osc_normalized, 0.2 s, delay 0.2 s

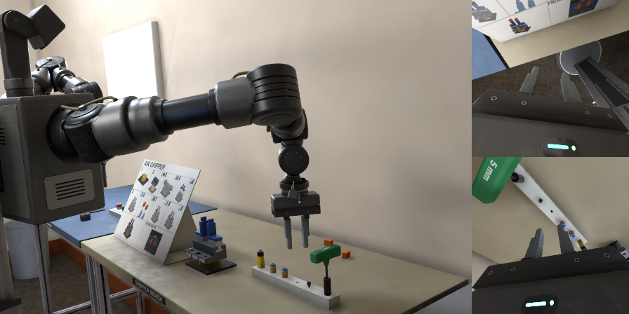R 439 -499 121, 0 0 -100, -71 71 0, 28. L 370 183 227, 0 0 -100, -71 -70 0, 44. Base. Camera -523 -1140 500, 76 64 -14, 64 -77 -7

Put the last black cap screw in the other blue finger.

[-0.031, -0.056, -0.091, 0.004, -0.003, 0.159, 0.54, 0.000, 0.000, 0.000, 0.000, 0.000, 0.000, 0.21, 0.000, 0.000, 0.000]
